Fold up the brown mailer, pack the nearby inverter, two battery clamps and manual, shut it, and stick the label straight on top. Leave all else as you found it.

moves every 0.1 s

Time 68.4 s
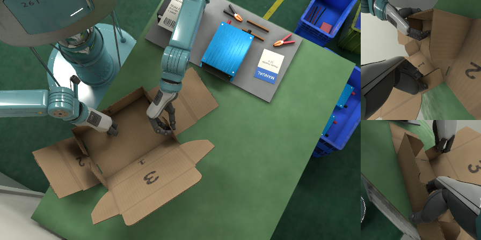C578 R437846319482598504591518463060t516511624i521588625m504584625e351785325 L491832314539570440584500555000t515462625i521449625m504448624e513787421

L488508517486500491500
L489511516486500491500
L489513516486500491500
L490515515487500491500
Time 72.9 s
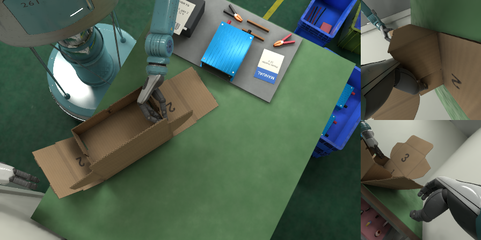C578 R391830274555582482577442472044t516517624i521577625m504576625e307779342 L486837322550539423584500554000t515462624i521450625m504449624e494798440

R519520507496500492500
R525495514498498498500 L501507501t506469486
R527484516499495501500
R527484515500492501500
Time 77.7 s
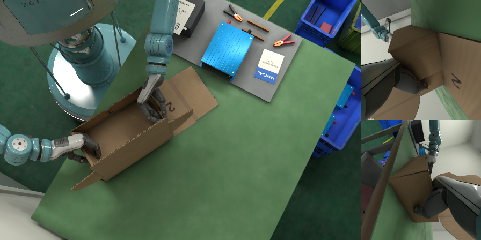C578 R432841293548580463581477555017t514531623i521564625m504563626e334786331 L486837322550539423584500555000t516462625i521450625m504449624e493798440

R500502498489502505500t504516495
R499501497493502503500t504517494i499487495m501486493e496494495
R499501497
Rt503519493i499486495
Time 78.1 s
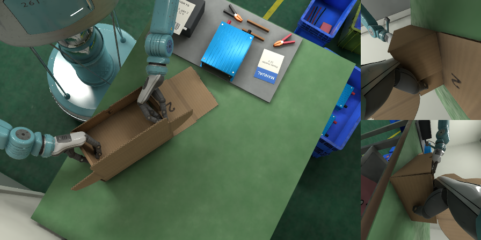C578 R432841293545578456582484555017t515531623i521563624m505562625e332784329 L486837322550539423584500555000t516462625i521450625m504449624e493798440

Rt503520492m500486493
Rt503521492
Rt503522492i500485495
hold
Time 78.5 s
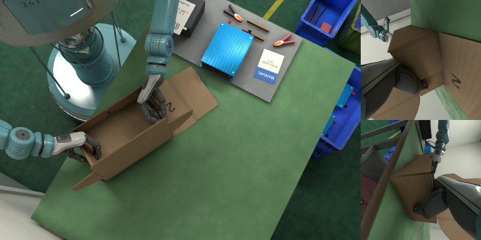C578 R432841293545578456582484555015t515532623i521561624m504561625e332784329 L486837322550539423584500554000t516462625i521450625m504449624e493798440

R499501497t504523491m501486493
R499501497500501501500t504524490i499486495m501486493
R500501498498500506500
R502501499496500511500t503525490i499486495m500486493
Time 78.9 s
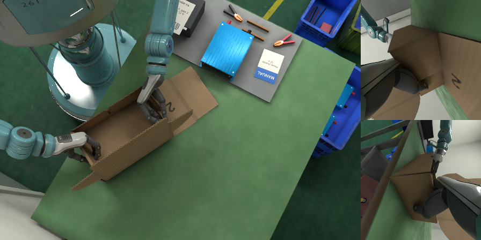C578 R432841293540579454583490555010t516533622i520558623m505558624e332783328 L486837322550539423584500554000t516462625i521450625m504449624e493798440

R502500500495500513500t503527489i500485494m500484493
R503500501495500513500
R504500501495500513500t502527488i500487495
R504499501496501512500
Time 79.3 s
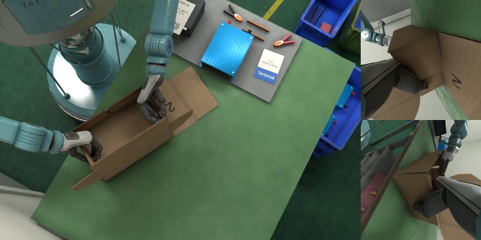C578 R432842292524582448583511555004t517535623i522554622m503553622e336780324 L486837322550538423584500554000t516462625i521450625m504450624e493798440

R502499501500501503500
R501499500505500494500t501528488i499490497m501490496
R500499499508499490500
R500499499509500489500
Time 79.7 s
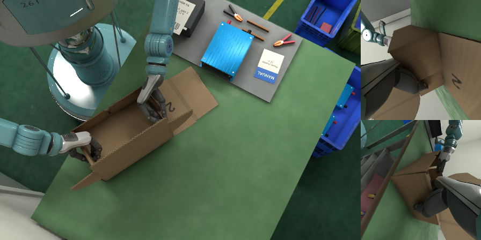C578 R432841293530584454583501556004t516535623i522553623m503553623e336780324 L486837322550539423584500555000t516462625i521450625m504450624e493798440

R500500499509500488500
R500501499508500488500t502528487i498490495m502488494
R500501498508500489500
R500501498508500489500
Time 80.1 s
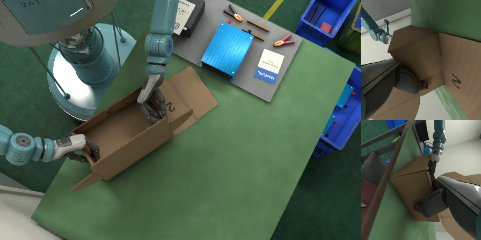C578 R432841292544583465581481555004t514535623i520553623m502555624e334782326 L486837322550539423584500555000t516462625i521450625m504450624e493798440

R500501498509501489500
R500501499507501490500m503485491
R501501500500501496500
R502501500492502502500
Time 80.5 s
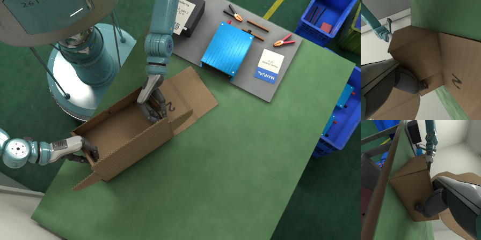C578 R432842292550580467580472553004t513536622i520554623m503556625e334786330 L486837322550538423584500555000t516462625i521450625m504450624e493798440

R502501501488502506500
R501501501488502506500e493489490
R501500501493501503500
R501500500498500501500
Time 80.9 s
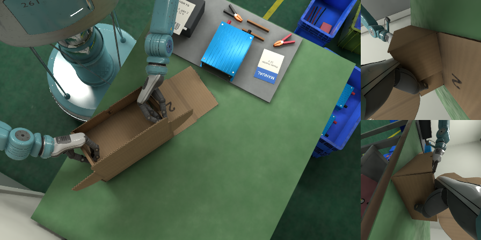C578 R432842292544578455582484555004t514536622i520554623m503556625e332782327 L486837322550539423584500555000t516462625i521450625m504450624e493798440

hold
hold
R501505500496500500500t503523490i501492496m502486492 L502506500t507472487i497521490m501506497
R501510501491500501500t502518493i501496498m502488493 L502506499t506476490i498518492m501504498
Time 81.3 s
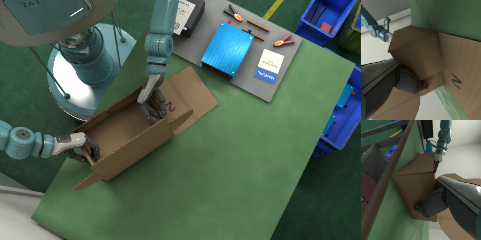C578 R432842292544576452582487555004t514536622i521554623m504555624e332782327 L486837322550538423584500555000t516462625i521451625m504450624e493798440

R501515502489500501500t501513496i500499500m501489494 L502506498t505479492i498516493m500503498
R501518502491499502500t501510497i500500501m501490495 L502505498499500499500t505481493i498514494m500502499
R500515502495499502500t503510497i500497499m501496499 Lt505483494i499513495
R499514502497499501500t503509498 Lt505484494i499512495m500502499
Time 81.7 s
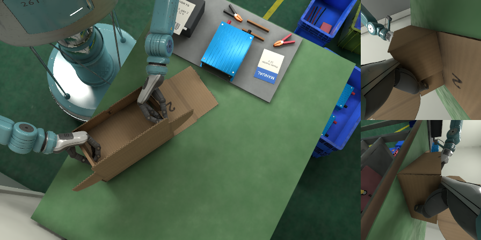C578 R432843292543572445582494556005t513535623i521555624m505555624e332783328 L486837322550538422584500554000t516463625i521451625m504449624e493798439

Rt503508498i500498499 Lm500501499
Ri500499499m500497499 Lt504485495i498511495
Rt503507498 L500501499500500500500i497512495
Lt504486495
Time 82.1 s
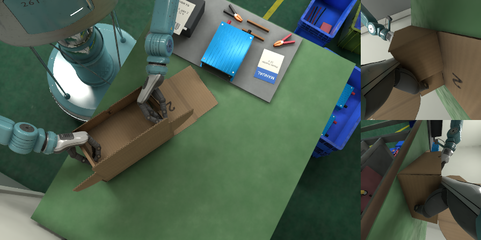C578 R432844292542572446582494556006t513534623i521555623m505555624e332783328 L486836322550538422584501554000t517462625i521450626m504449624e494798440

Rt503508498m500496499 Li499512495
L501502498
Rt503510497i499497499 Lt503488496i498510496
R499511502t505520493i499491497m500492497 L501503497500496499500t501495499i499504499m500501500
